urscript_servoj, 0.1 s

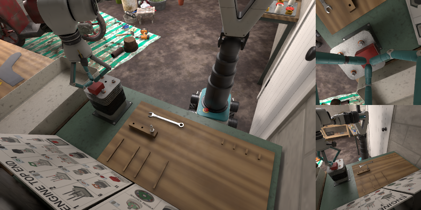R joints 91 75 -79 102 91 -99 96, 530 -501 185, 0 0 -100, 35 -94 0, 7, tips 0 -11 163, 8 5 162, -8 5 162. Torso joints 318. Base. Camera 905 -74 662, -57 -25 -78, -32 94 -7
servoj([1.5923, 1.3065, -1.3826, 1.7754, 1.5829, -1.7218, 1.6779])
rq_move(245)
set_thumb([0.000, -0.011, 0.163])
set_index([0.008, 0.005, 0.162])
set_middle([-0.008, 0.005, 0.162])
set_torso([0.318])
set_base([0.000, 0.000, 0.0000])

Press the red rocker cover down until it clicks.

servoj([1.5781, 1.3096, -1.3882, 1.7795, 1.5762, -1.7036, 1.6782])
rq_move(240)
set_thumb([0.000, -0.017, 0.167])
set_index([0.015, 0.009, 0.167])
set_middle([-0.015, 0.009, 0.167])
